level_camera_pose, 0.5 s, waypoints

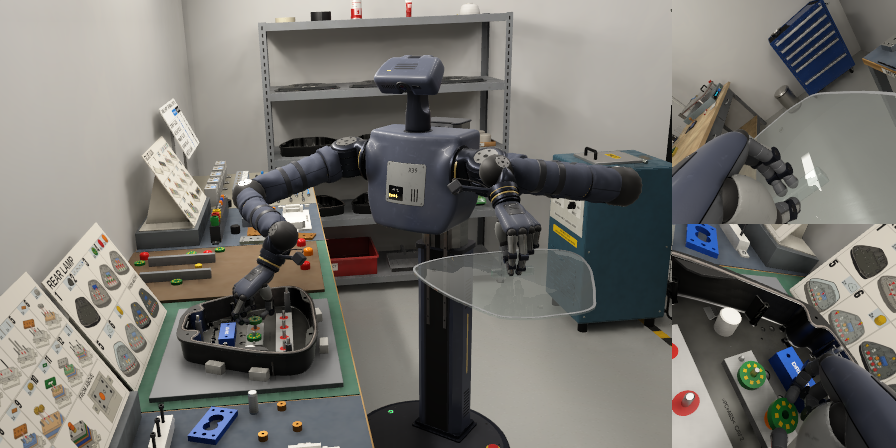R -225 692 1487, 0 100 0, -82 0 -57, 17, tips 17 25 107, 17 68 108, 6 45 63, -10 43 56, -22 42 51. L 342 500 1294, 3 98 -18, -15 19 97, 7, tips 16 -36 124, 24 -58 125, 7 -57 126, -10 -43 56, -22 -42 51. Base. Camera 734, -1 29 96, 100 4 0
R444673622500600500418500443017t500500500i500500500m500500500r500500500l500500500 L586625574503598482485519597007t500500500i500500500m500500500r500500500l500500500 B500500500

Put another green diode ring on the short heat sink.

R444677622500600500418500443002t498507498i502490496r500501500l501500500 L586625574503598481485519597000t501481493i498509496m499511494l501501501
